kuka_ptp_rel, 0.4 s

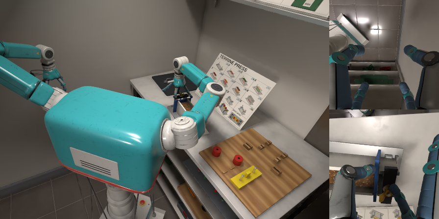R joints 84 34 -63 73 -94 98 -127, 542 -133 138, 0 0 -100, 100 1 0, 38, tips 0 -28 123, 93 0 111, 0 23 121, -92 0 112. L joints 40 135 -50 127 -59 68 103, 249 505 189, 0 0 -100, -7 100 0, 89, tips 0 51 123, 51 0 123, 0 -51 123, -51 0 123. Torso joints 436. Base. Camera -474 -339 831, 76 21 -62, 31 -95 6

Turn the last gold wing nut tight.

R: PTP_REL {A1 -0.46, A2 2.17, A3 -0.07, A4 -2.90, A5 0.17, A6 -0.34, A7 -7.16}
R: GRIP(43.6)
R: SET_middle({middle_x 0.0, middle_y 3.7, middle_z 1.0})
L: PTP_REL {A1 0.07, A2 0.15, A3 -0.03, A4 0.14, A5 0.05, A6 -0.05, A7 0.00}
L: GRIP(89.7)
